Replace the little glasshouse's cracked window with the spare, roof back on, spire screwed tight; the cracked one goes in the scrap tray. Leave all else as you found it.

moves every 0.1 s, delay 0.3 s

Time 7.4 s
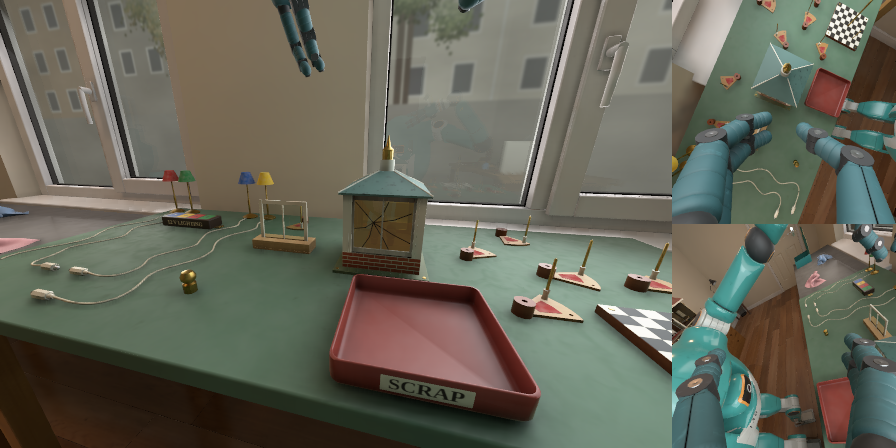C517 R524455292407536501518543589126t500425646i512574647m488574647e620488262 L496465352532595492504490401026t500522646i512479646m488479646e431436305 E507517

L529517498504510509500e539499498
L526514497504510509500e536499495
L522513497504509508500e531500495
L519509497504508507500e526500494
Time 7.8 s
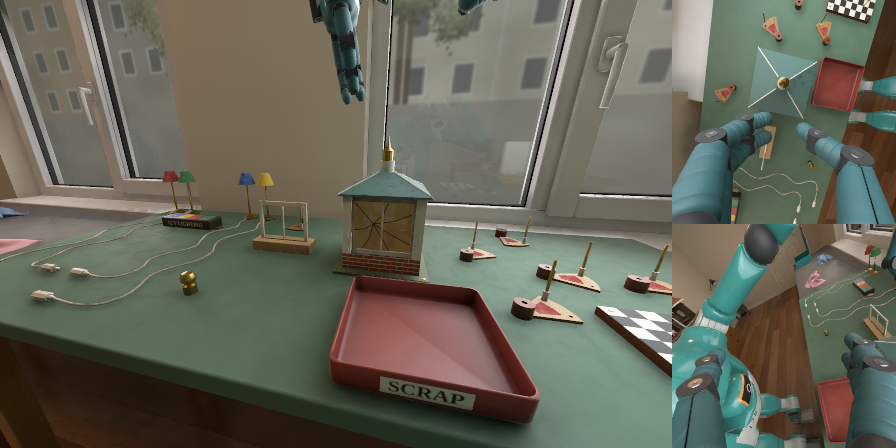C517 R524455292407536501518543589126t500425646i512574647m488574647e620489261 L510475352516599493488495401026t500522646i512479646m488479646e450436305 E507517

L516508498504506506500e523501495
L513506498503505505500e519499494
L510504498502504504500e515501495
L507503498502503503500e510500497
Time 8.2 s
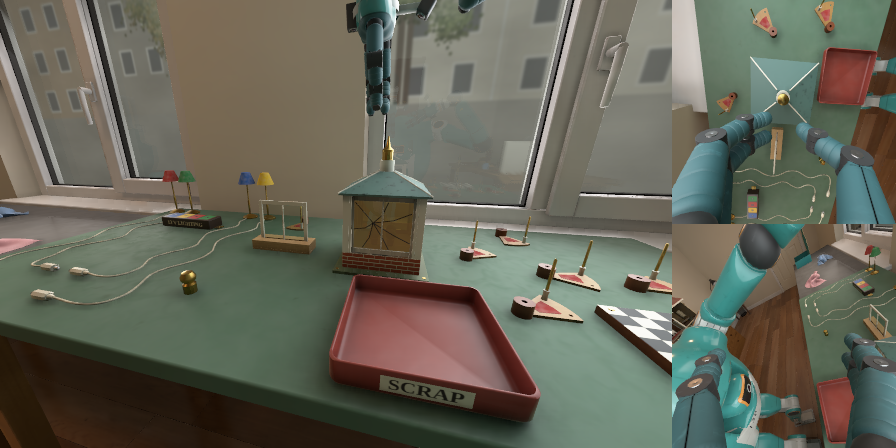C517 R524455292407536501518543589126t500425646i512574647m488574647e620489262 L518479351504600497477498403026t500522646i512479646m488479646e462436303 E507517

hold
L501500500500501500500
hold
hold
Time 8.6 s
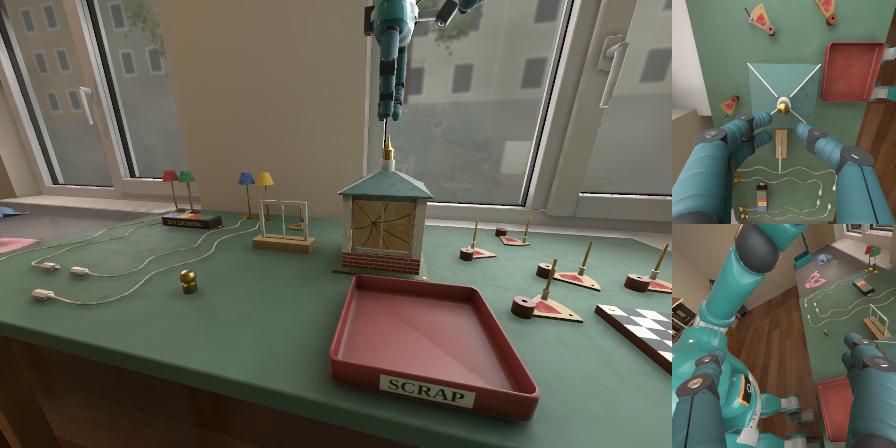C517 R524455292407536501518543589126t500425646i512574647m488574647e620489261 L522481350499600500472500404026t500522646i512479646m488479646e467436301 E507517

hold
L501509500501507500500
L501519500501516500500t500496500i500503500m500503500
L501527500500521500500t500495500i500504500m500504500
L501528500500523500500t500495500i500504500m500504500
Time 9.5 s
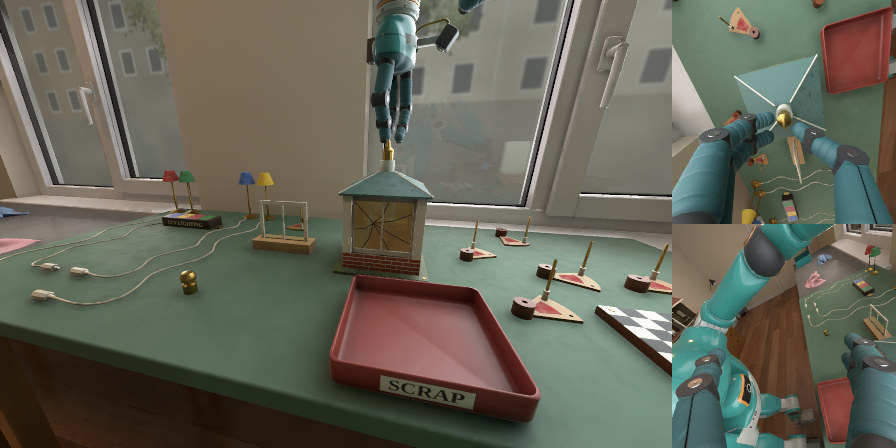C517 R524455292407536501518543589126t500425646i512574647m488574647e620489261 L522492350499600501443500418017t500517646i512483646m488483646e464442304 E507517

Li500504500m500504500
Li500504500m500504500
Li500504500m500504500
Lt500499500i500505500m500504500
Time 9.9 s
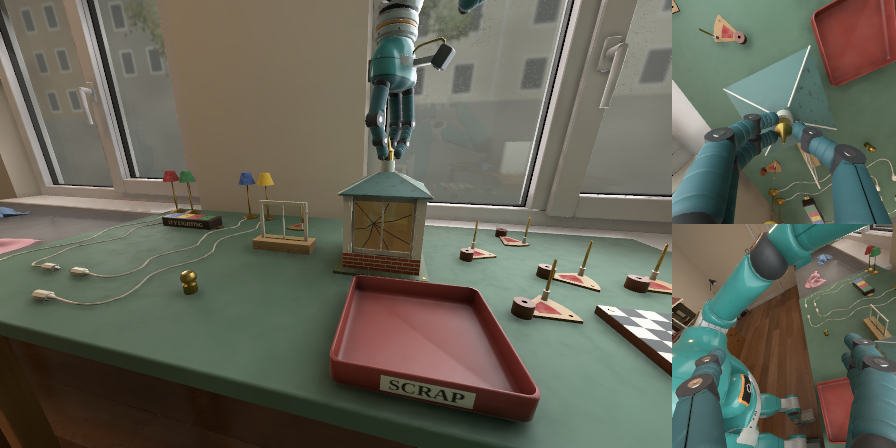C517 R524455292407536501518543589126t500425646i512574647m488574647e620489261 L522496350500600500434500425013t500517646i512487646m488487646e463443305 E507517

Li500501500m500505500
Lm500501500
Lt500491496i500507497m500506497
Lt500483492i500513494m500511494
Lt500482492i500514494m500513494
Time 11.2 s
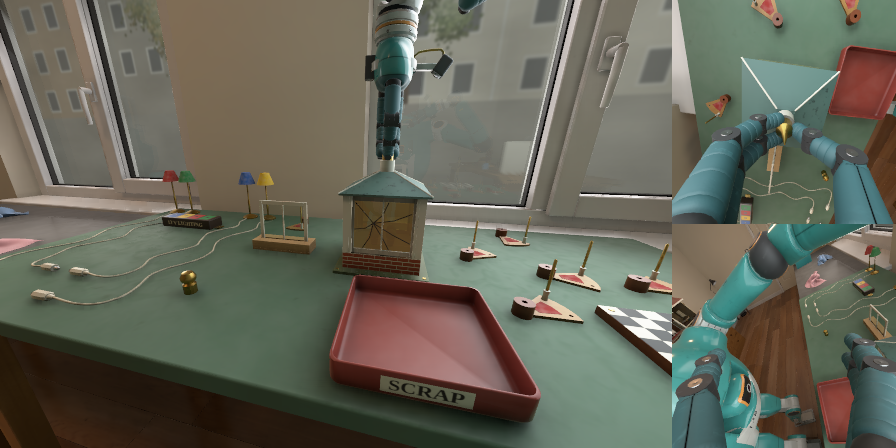C517 R524455292407536501518543589126t500425646i512574647m488574647e620489261 L522496350500600501506501400006t500516645i512492646m488493646e463442305 E507517

L501499500500440500500
L501499501500441499500t500477489
L501499501501441499500
L501499501501440500500
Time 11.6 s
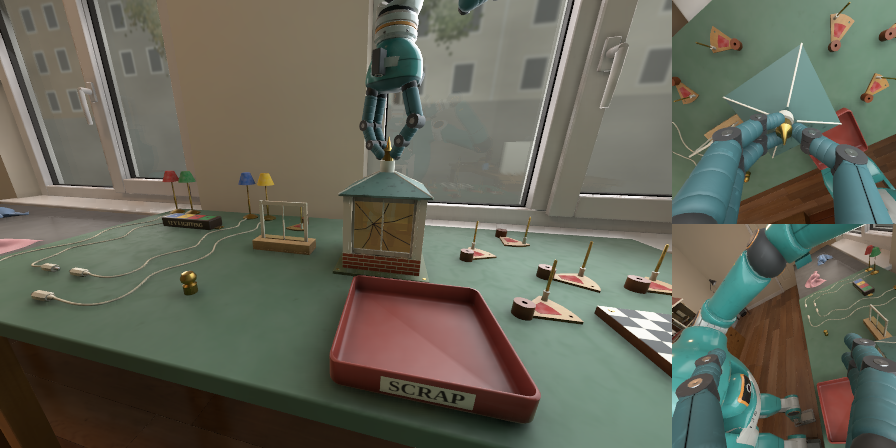C517 R524456292407536501518543589126t500425646i512574647m488574647e620489261 L522497350499600500581501442005t500515644i512493646m488493646e463441304 E507517

L501499501500440499500
Re500500501 L501498501500440499500e502493497
L500498501500441499500
L501498501501441499500
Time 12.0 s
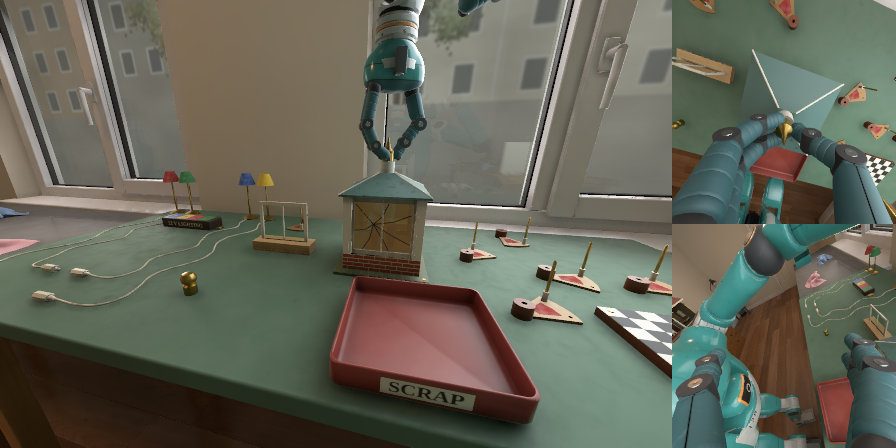C517 R524456292407536501518543589126t500425646i512574647m488574647e620489261 L522497350500600501597500526005t500515644i512492646m488493646e464440304 E507517

L500498501501440500500
L500498501500440499500
L500498501500441499500
L500498501500440499500
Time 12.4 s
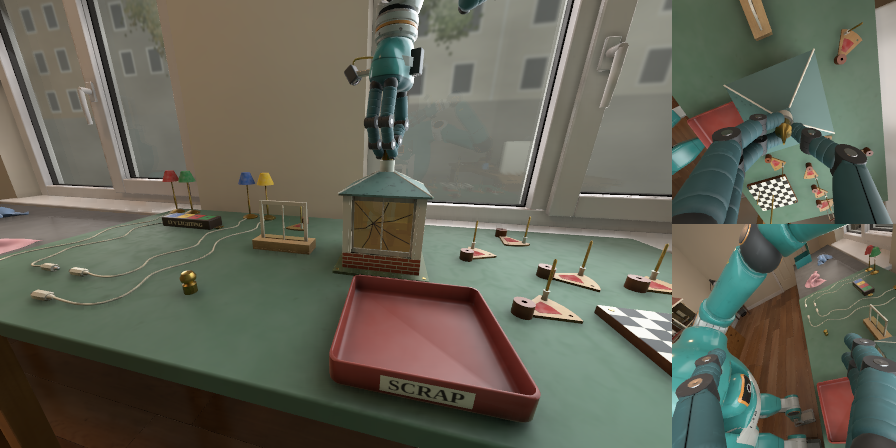C517 R524455292407536501518543589126t500425646i512574647m488574647e620489261 L522496350500600501541500591005t500515644i512492646m488493646e464437303 E507517

L501498501501440500500e504492495
L501498501501441500500
L500498501501441499500
L500498501500440499500
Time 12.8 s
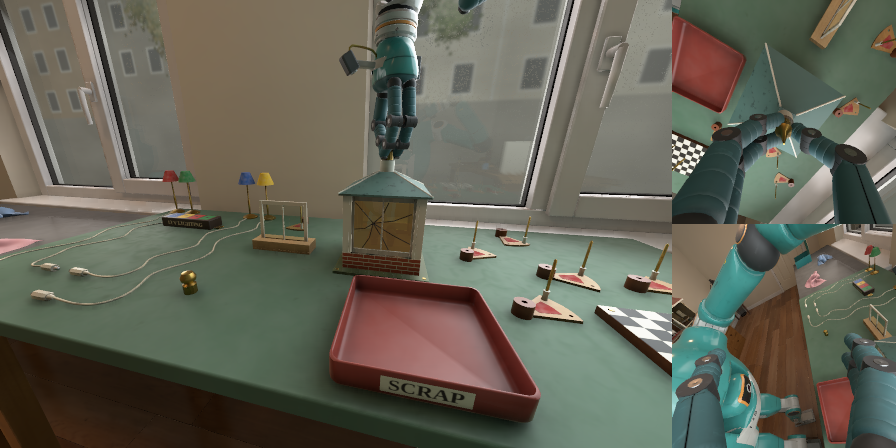C517 R524455292407536501518543589126t500425646i512574647m488574647e620489261 L522496350500600500455500589005t500515644i512492646m488493646e465435302 E507517

L501498500500440499500
L501498500500440499500
L501498500500443500500t500482492i500515493m500514494
L501498500500464500500t500493497i500506498m500505498
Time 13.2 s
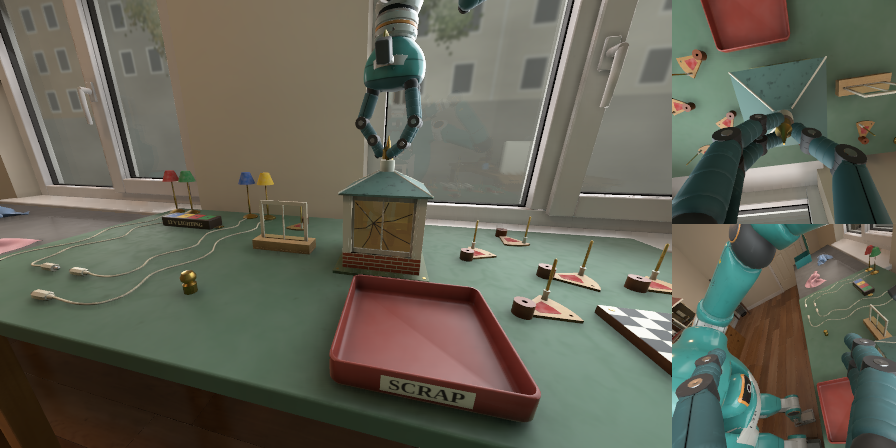C517 R524455292407536501518543589126t500425646i512574647m488574647e620489261 L522496350500600500402500522005t500515645i512492646m488493646e466432300 E507517

L501498500501489500500t500501500i500499500m500499500
L501498500501520500500t500502500i500498500m500498500
L500499500500545500500t500502500i500497500m500497500
L500500500500557501500t500502499i500496499m500496499e499503502
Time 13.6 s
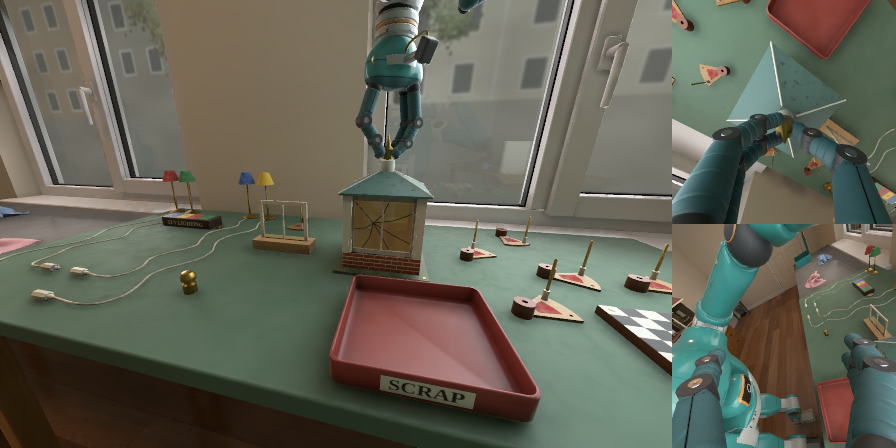C517 R524455292407536501518543589126t500425646i512574647m488574647e620489261 L522496350500600501405500469007t500517645i512492646m488492646e467431300 E507517

L499501500500560501500
L500500500500561501500
L499501500500560501500t500499500i500495500m500495500
L499501500500559501500t500498501m500495501
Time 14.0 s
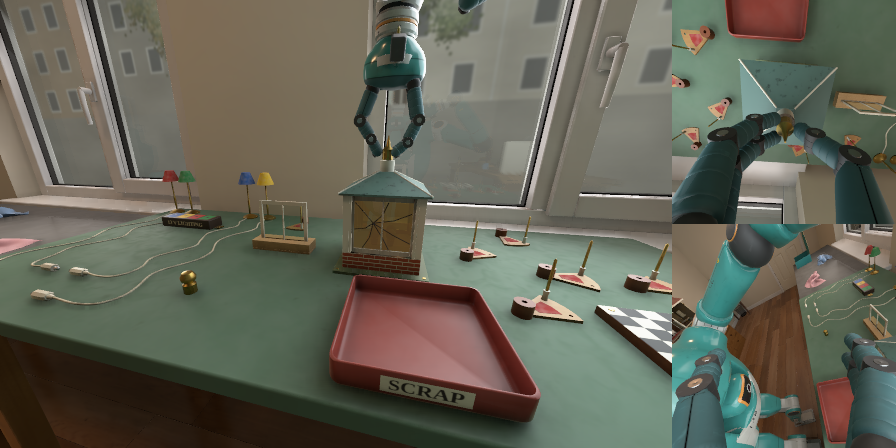C517 R524455292407536501518543589126t500425646i512574647m488574647e620489261 L522496350500600501410500543014t500520645i512487646m488489645e466432300 E507517

L500501500500559501500i500496501
L500500500500560501500t500500501m500497501
L500500500500559501500
L500500500500560501500
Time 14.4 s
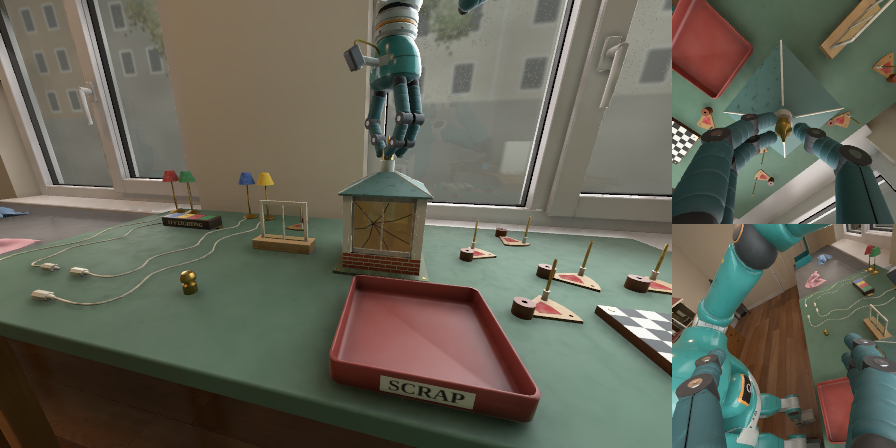C517 R524455292407536501518543589126t500425646i512574647m488574647e620489261 L522496350500600501477499597018t500518645i512483646m488484646e465435302 E507517

L500500500499559500500
L500501500499560500500
L500501500500560501500
L500500500500560501500e499501499
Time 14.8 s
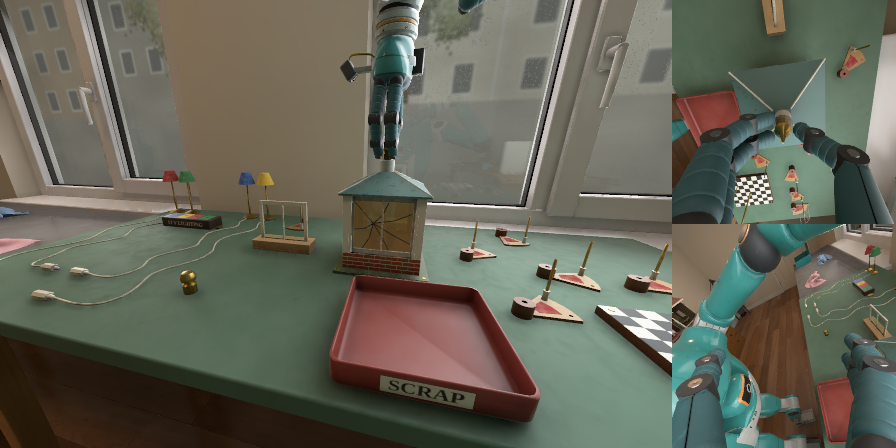C517 R524455292407536501518543589126t500425646i512574647m488574647e620489261 L522496350500600501560500580019t500519646i512482647m488482646e464438303 E507517

L500500499500560500500
L500500500500559500500
L500501500500560500500
L500500500500560500500
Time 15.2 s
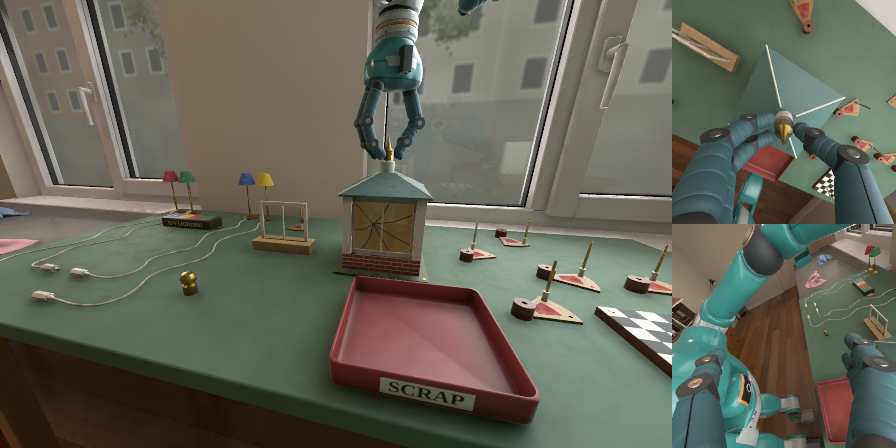C517 R524456292407536501518543589126t500425646i512574647m488574647e620489261 L522497350500600501600500492019t500519646i512482647m488482646e464440303 E507517

L500500500500560501500
L500500500500560501500
L500500500500559500500t500496500i500503500m500503500
L500500500500559500500t500494500i500505500m500505500
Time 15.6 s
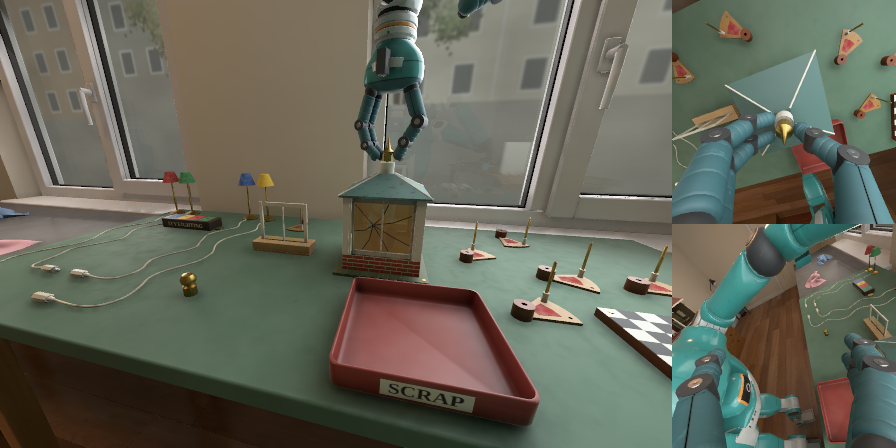C517 R524456292407536501518543589126t500425646i512574647m488574647e620489261 L522497350500600501565500424019t500519646i512482647m488482646e463442304 E507517

L500500500500557501500i500505500
L500500500500537501500t500500499i500505500m500505500
L499501501500515500500t500501499i500505500m500505500
Li500505500m500505500
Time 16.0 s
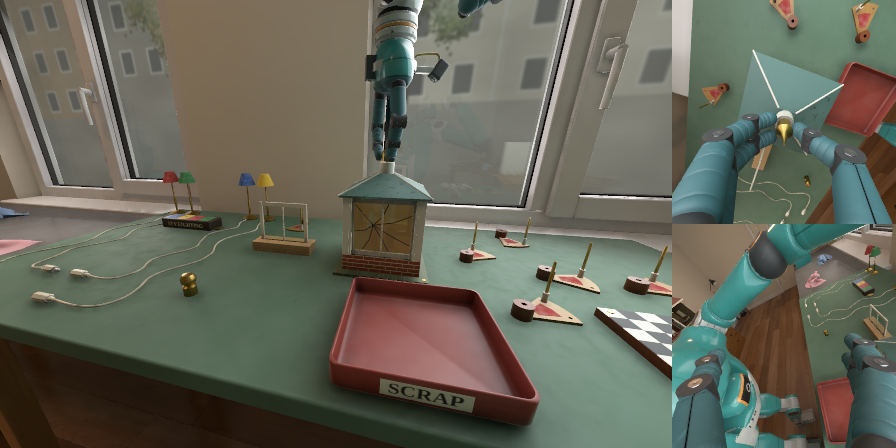C517 R524456292407536501518543589126t500425646i512574647m488574647e620489261 L522496350500600501484501401013t500516646i512486647m488486646e463443305 E507517

Li500505500m500499500
L500500500500497500500t500494498i500503498m500503498
L500500500500478500500t500485495i500509496m500509496
L500499500500455500500t500483493i500510494m500512495
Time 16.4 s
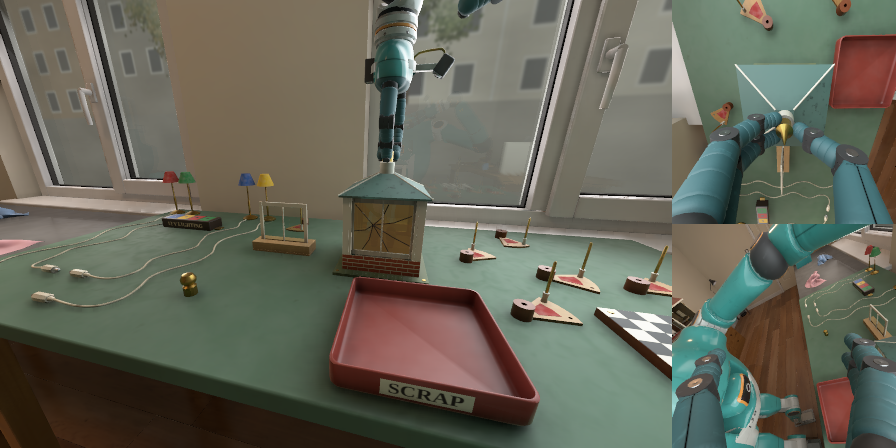C517 R524456292407536501518543589126t500425646i512574647m488574647e620489261 L522497350500600501471501404011t500518646i512490647m488490647e463444305 E507517

L500499500500443500500t500487495i500508496m500509497e501493498
L500499501500440500500i500509496
L500499501501440499500t500487494m500509496
L500499500501440499500t500486494i500510496m500510496
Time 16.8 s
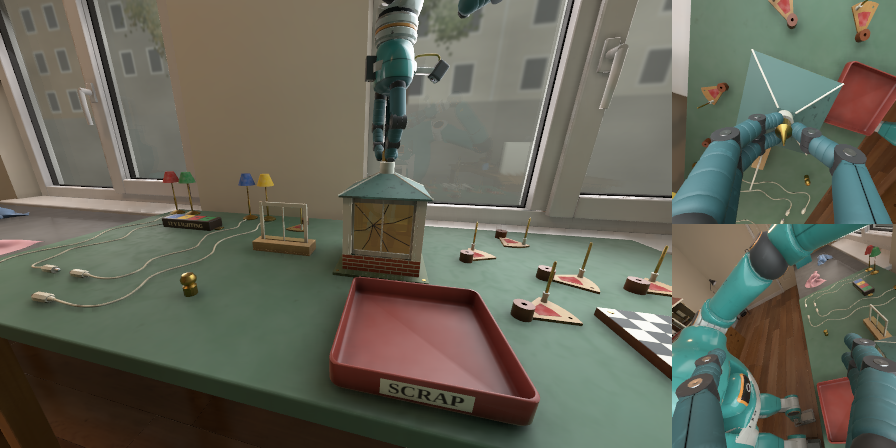C517 R524456292407536501518543589126t500425646i512574647m488574647e620489261 L522496350500600500526500403007t500515645i512491646m488491646e463442304 E507517

L500499500500440499500t500485493m500511495
L500499501500441500500
L500499500500441500500m500510496
L500499500500440499500
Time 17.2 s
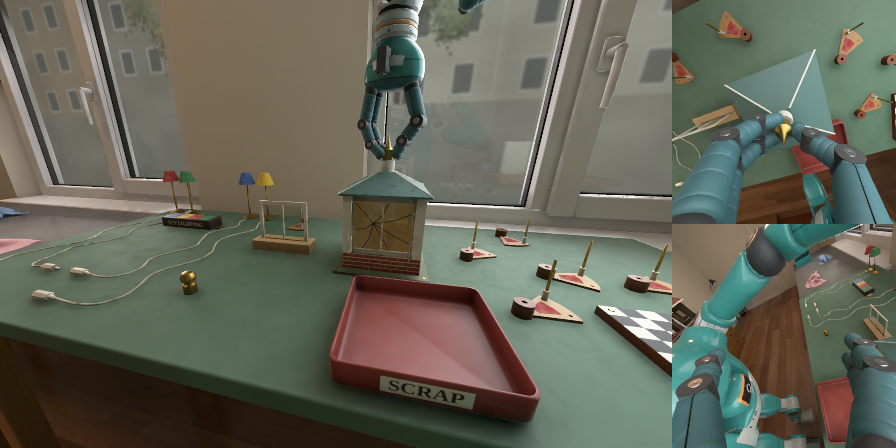C517 R524455292407536501518543589126t500425646i512574647m488574647e620489261 L522496350500600501591500459007t500515645i512491646m488491646e463440304 E507517

L500499500500440499500
L500499500500440500500e504493497
L500499500500440500500
L500498500501440500500
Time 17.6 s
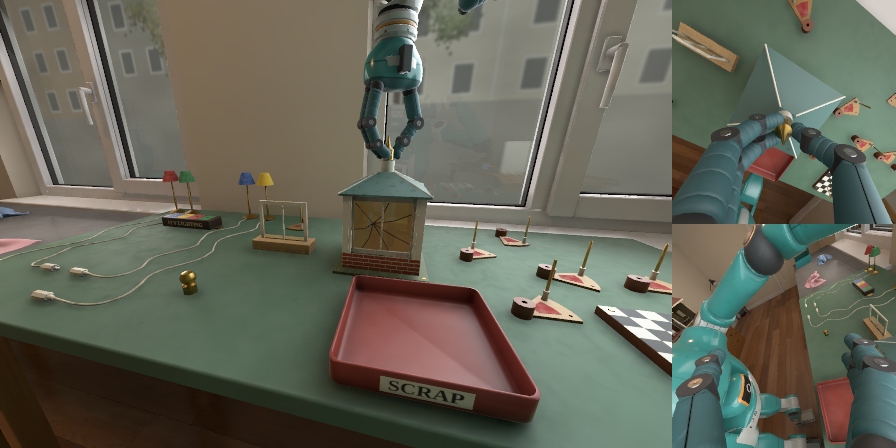C517 R524455292407536501518543589126t500425646i512574647m488574647e620489261 L522496350500600500589500545006t500515645i512491646m488491646e463439303 E507517

L500498500501440499500
L500499500500441499500t500487494
L501498500500441499500
L501498500500440500500
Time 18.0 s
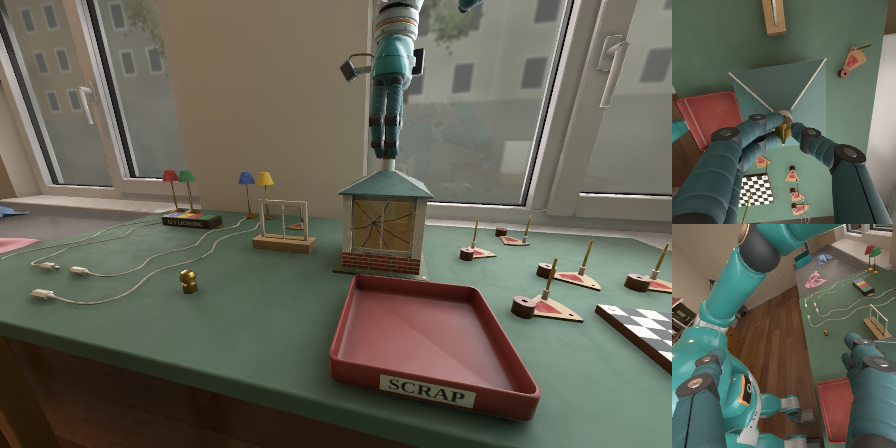C517 R524455292407536501518543589126t500425646i512574647m488574647e620488262 L522496350500600501521499598006t500515645i512491646m488491646e464436302 E507517

L501498500500440500500
L501498500500441499500e504492496
L501498500501440499500
L501498500501440499500
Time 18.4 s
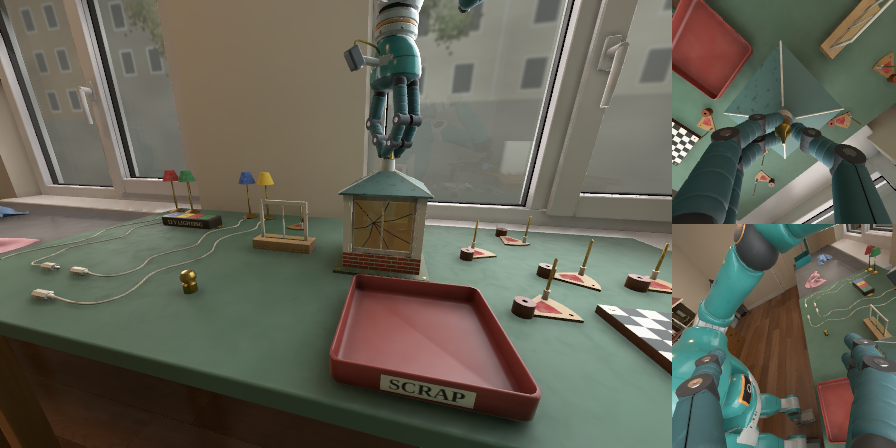C517 R524455292407536501518543589126t500425646i512574647m488574647e620488262 L522496350499600500437499578006t500515645i512491646m488491646e466434301 E507517

L501498500500440499500
L501498500500443499500m500509496
L501498500500463500500t500490496i500506497m500505497
L501498500500488500500t500497498i500498499m500497499
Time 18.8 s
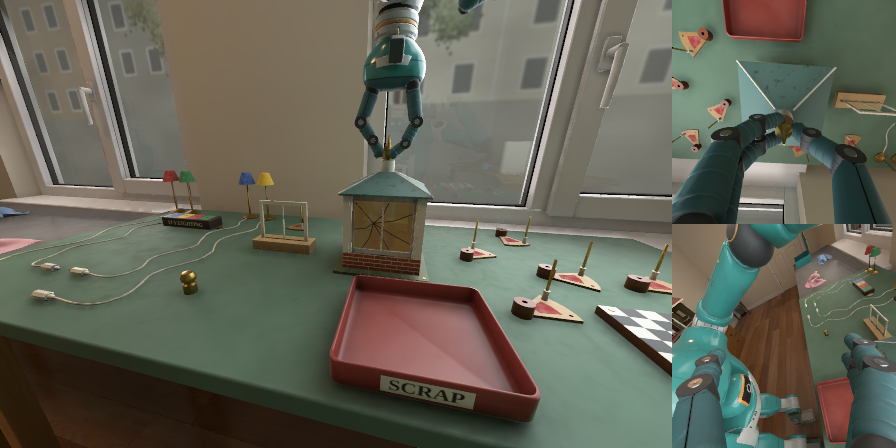C517 R524455292407536501518543589126t500425646i512574647m488574647e620489261 L522496350500600500401500490006t500515645i512491646m488492646e466432300 E507517

L501498500500520500500t500503500i500491500m500492500
L501498500500546500500t500503501i500491501m500491501
L500500500500558500500t500503500i500492501
L500501500500559501500i500496501
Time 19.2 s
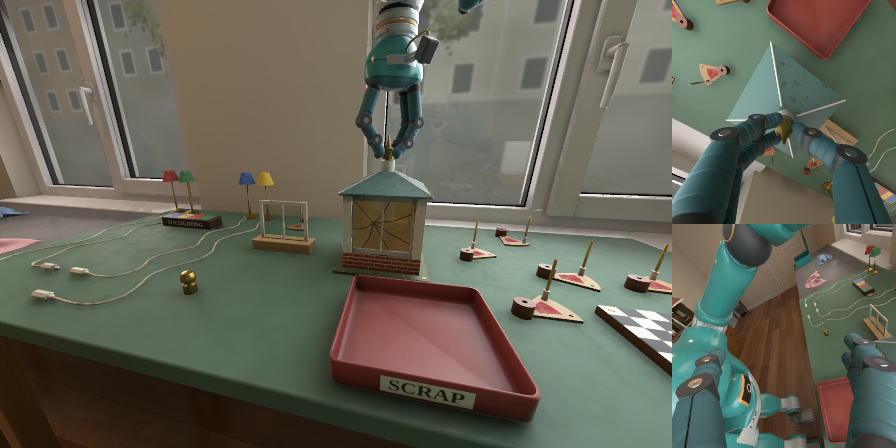C517 R524455292407536501518543589126t500425646i512574647m488574647e620489261 L522496350500600501402500480011t500517645i512489646m488488645e467431300 E507517

L500501500500559501500i500499500m500499500
L500501500500560501500t500499500
L499501500500560501500t500499500
L499500500500559501500
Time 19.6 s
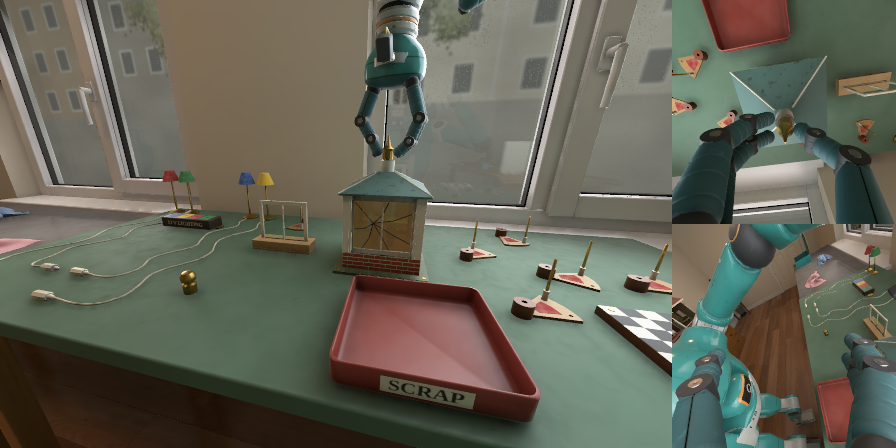C517 R524455292407536501518543589126t500425646i512574647m488574647e620489261 L522495350500600501422500562021t500520645i512482647m488482647e466434301 E507517

L500500500500559500500e499502502
L500500500500560500500
L500500500500560501500
L500501500500560501500
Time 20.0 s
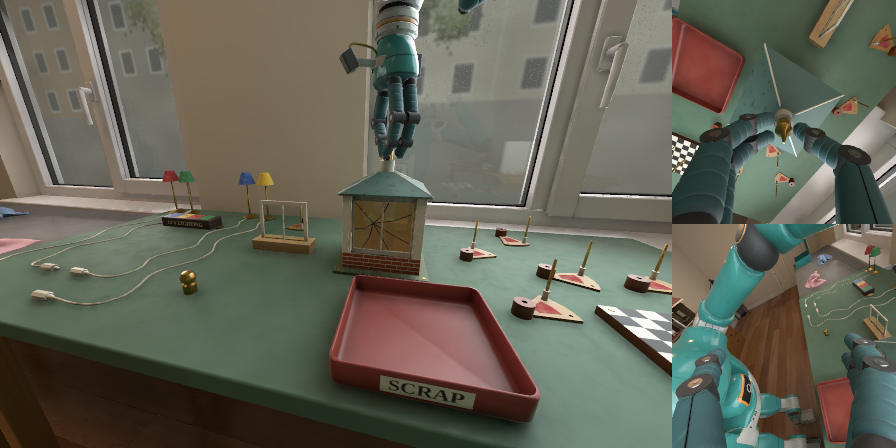C517 R524455292407536501518543589126t500425646i512574647m488574647e620489261 L522496350500600501499499600020t500519645i512482647m488482646e464436302 E507517

L500500500500559501500
L500500500500560501500
L500500500500560500500
L500500500500559500500
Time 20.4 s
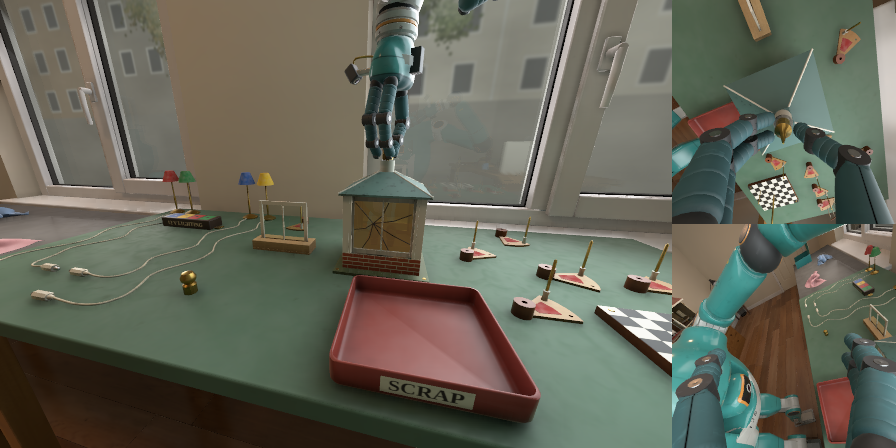C517 R524455292407536501518543589126t500425646i512574647m488574647e620489261 L522496350500600501577500564020t500519645i512482647m488482646e464438303 E507517

L500500500500559501500
L500500500500560501500
L500500499499560501500
L500500500499559500500
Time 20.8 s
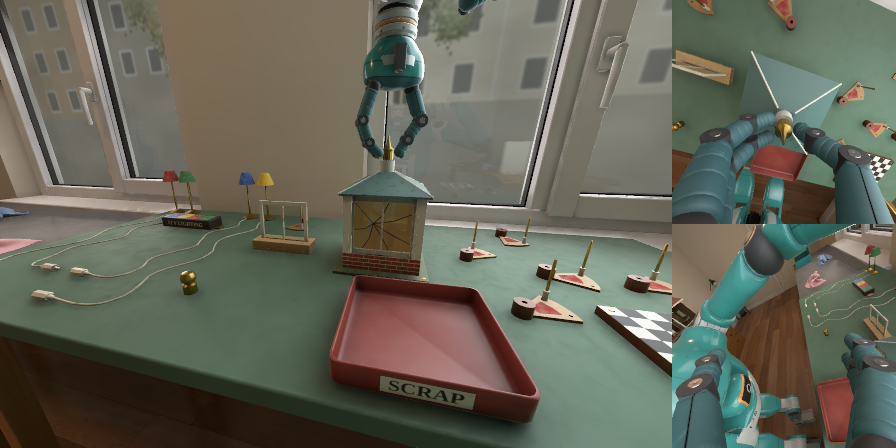C517 R524455292407536501518543589126t500425646i512574647m488574647e620489261 L522496350500600501598500480020t500519645i512482647m488482646e463440304 E507517

L500500500500559500500
L500500500500560500500t500497500i500503500m500503500e499499501
L500500500500560501500t500496500i500505500m500505500
L500500500500557501500t500496500i500505500
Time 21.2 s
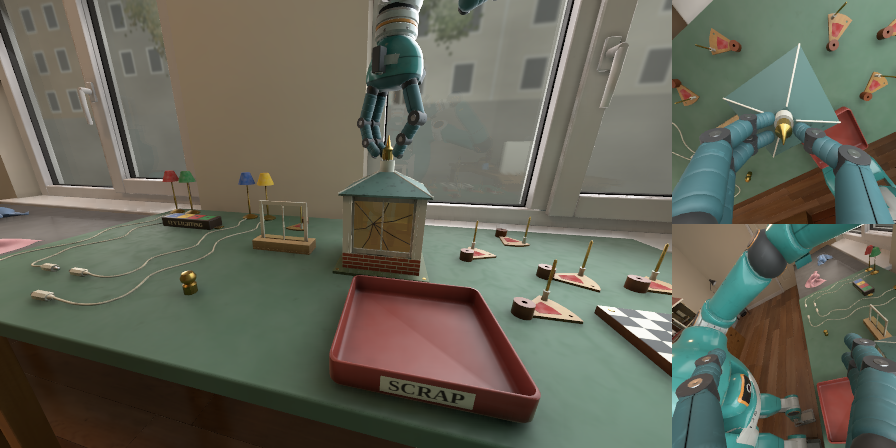C517 R524455292407536501518543589126t500425646i512574647m488574647e620489261 L522496350500600500547500412020t500519645i512482647m488482646e463442304 E507517

L500500500500538500500t500501500i500505500m500505500
Li500505500m500505500
L500500501500502500500i500505500m500505500
L500500500i500505500m500505500
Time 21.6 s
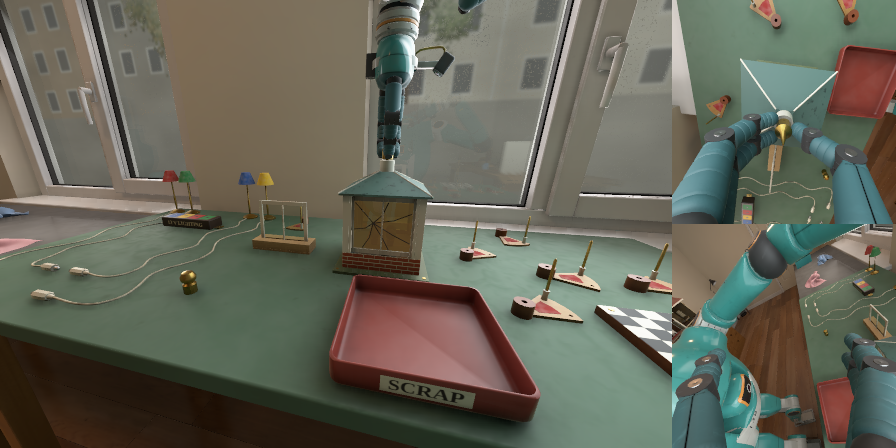C517 R524455292407536501518543589126t500425646i512574647m488574647e620489261 L522495350500600501472501404012t500516646i512487647m488487646e463442305 E507517

L500500499500497500500i500501500m500505500
L500500499500478500500t500495498i500504498m500503498
L500500499500455499500t500489496i500508496m500507496
L500500500500443499500t500485494i500512494m500511494
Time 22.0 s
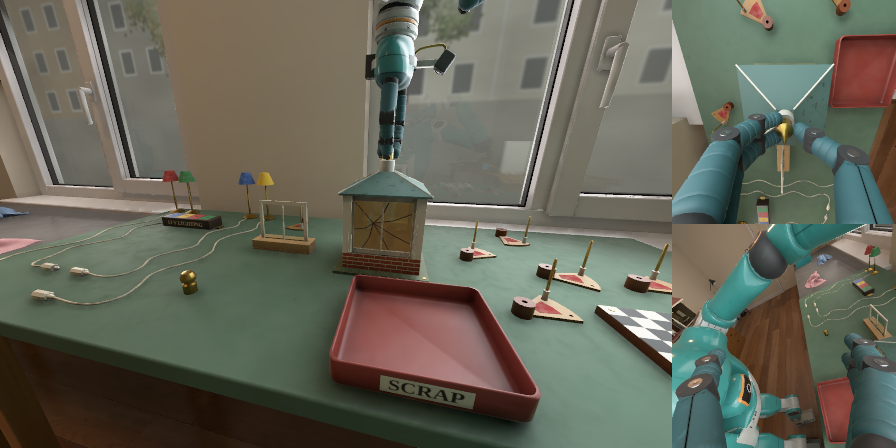C517 R524455292407536501518543589126t500425646i512574647m488574647e620489261 L522495350500600501472501404011t500518645i512490647m488491647e463442304 E507517

L500499500500441500500t500487495i500511495
L500499500500441500500
L500499500500440499500
L500498500500440499500
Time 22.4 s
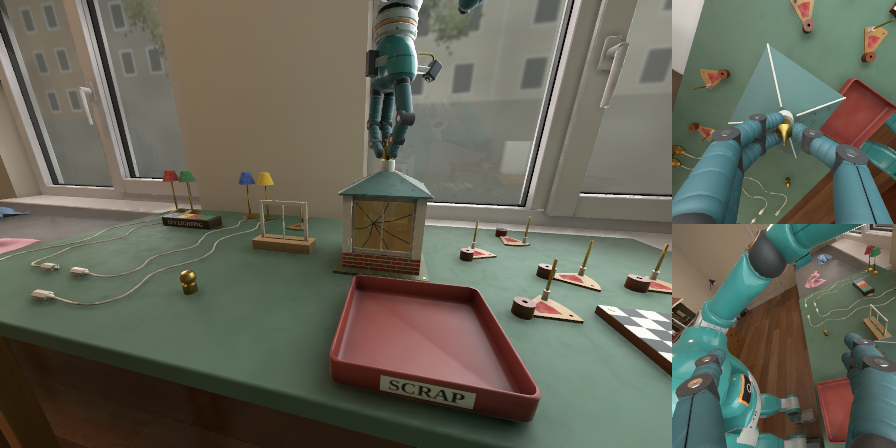C517 R524455292407536501518543589126t500425646i512574647m488574647e620489261 L522496350500600501546501411006t500515644i512492646m488492646e463442304 E507517

Re500500500 L501498500500440500500e502493497
L501499500500440500500
L501498500501440500500
L501498500501440499500
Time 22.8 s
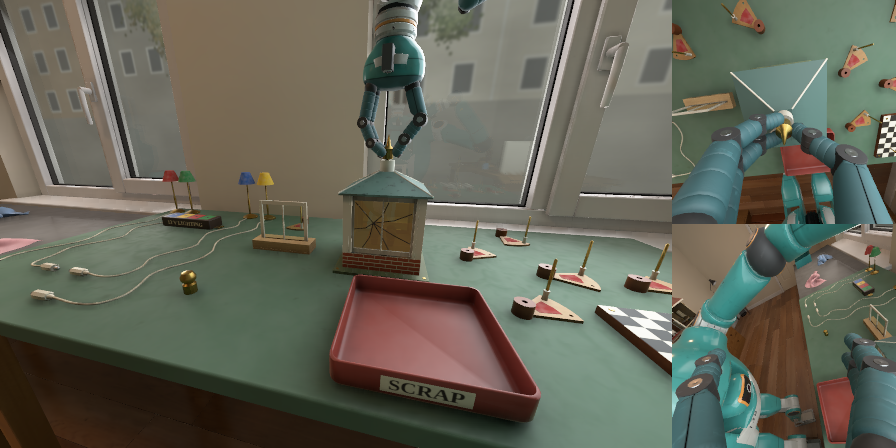C517 R524455292407536501518543589126t500425646i512574647m488574647e620489261 L522496350500600500598500479006t500515645i512492646m488492646e463440304 E507517

L501499500500440499500
L501498500500441499500
L501498500500440500500
L501498500500440500500e503492495
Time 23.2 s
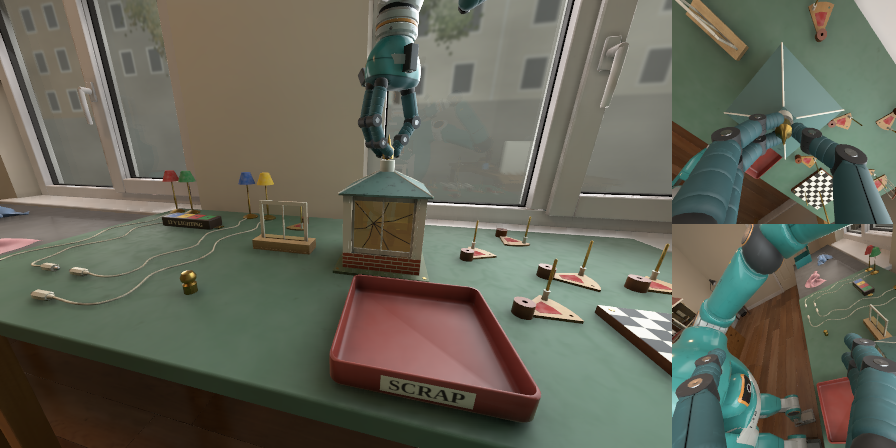C517 R524455292407536501518543589126t500425646i512574647m488574647e620489261 L522496350500600501577500563006t500515644i512492646m488492646e464438303 E507517

L501498500500441499500
L501498500501441499500
L501498500501440499500
L501498500500440499500
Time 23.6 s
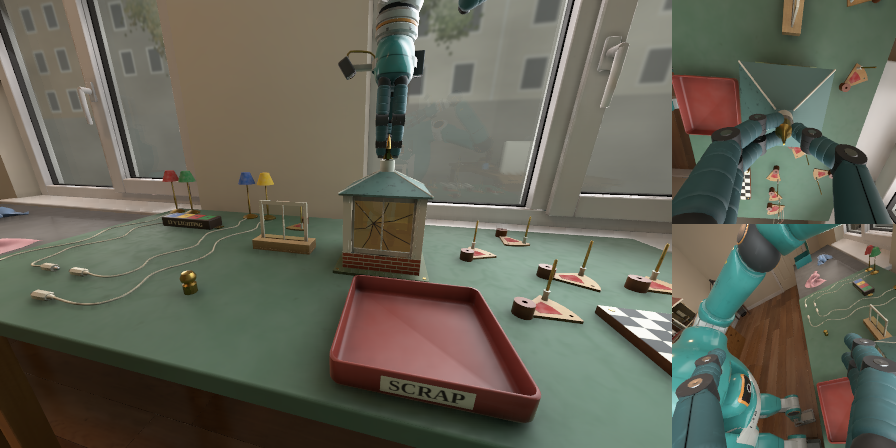C517 R524455292407536501518543589126t500425646i512574647m488574647e620489261 L522496350500600500489500599006t500515645i512492646m488492646e465436302 E507517

L501498500500440499500
L501498500500440500500
L501498500500440500500
L501498500500441499500
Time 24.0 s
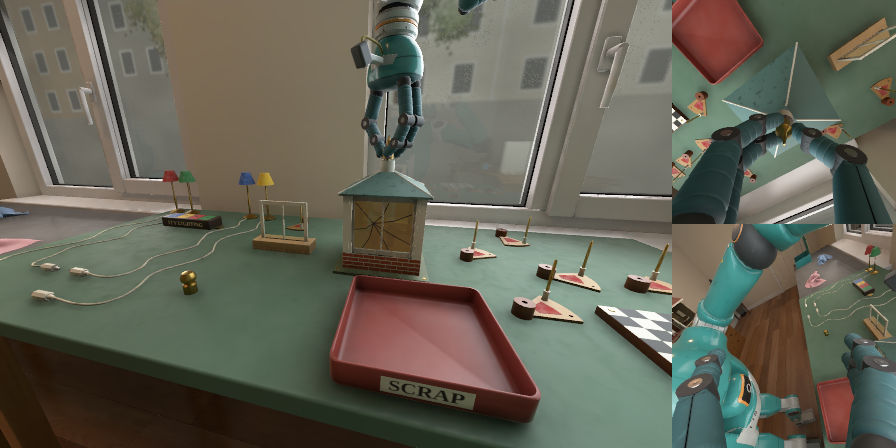C517 R524455292407536501518543589126t500425646i512574647m488574647e620489261 L522496350500600500422500563006t500515645i512492646m488492646e465434301 E507517

L501498500501443499500t500489496i500508497m500508497
L501498500501463499500t500496499i500503499m500503499e503492496
L501498500500489500500t500501500i500499500m500499500
L501498500500520500500t500502500i500498500m500498500
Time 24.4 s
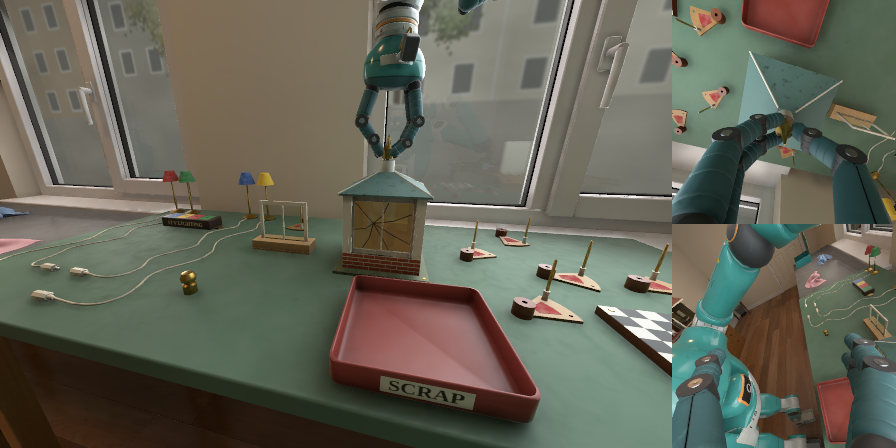C517 R524455292407536501518543589126t500425646i512574647m488574647e620489261 L522496350500600501402500480006t500516645i512492646m488492646e467432300 E507517

L500499500500545500500t500502500i500497500m500497500
L499500500500557501500t500502499i500496499m500496499
L500501500500560501500i500497500m500497500
L500501500500560501500i500498500m500498500
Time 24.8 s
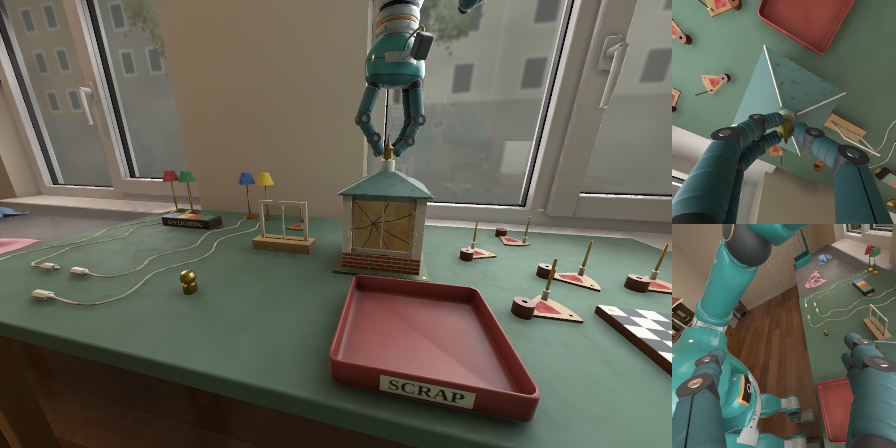C517 R524455292407536501518543589126t500425646i512574647m488574647e620489261 L522495350500600501400500501012t500519646i512490646m488490646e466431300 E507517

L499500500500560501500
L499501500500560501500t500499500i500496500m500496500
L500501500500559501500t500498500i500495500m500495500
L500500500500560501500
